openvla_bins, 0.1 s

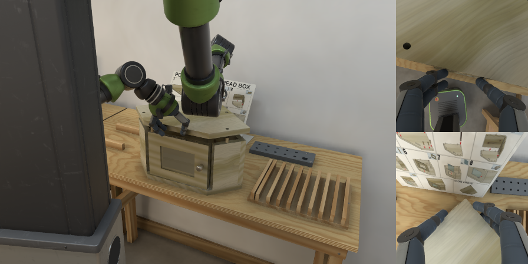R 44 -130 1308, 15 72 67, 96 6 -28, 52, tips 0 -35 145, 12 28 146, -12 41 147. L -82 -5 1055, 17 64 75, 96 8 -28, 50, tips 0 34 145, 12 -33 147, -12 -33 147. Base. Camera 654, 2 -91 -42

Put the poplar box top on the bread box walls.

128 128 128 128 128 128 75 128 128 128 128 128 128 128 128 128 128 128 128 128 128 128 97 128 128 128 128 129 128 128 128 128 128 128 128
